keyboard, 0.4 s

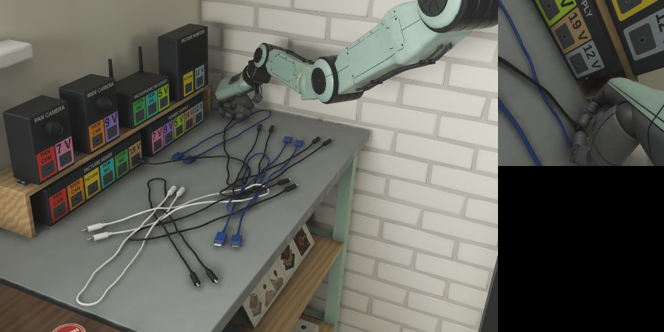R -26 705 1673, 13 91 39, -95 0 31, 0, tips 22 41 129, 25 68 130, 8 53 90, -14 48 80. Base. Camera 707, 1 46 89, 100 -2 0

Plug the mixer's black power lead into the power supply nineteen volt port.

> r1 thumb 1 3 -1 index 2 -3 -1 middle 0 -1 -6 ring 0 0 -6
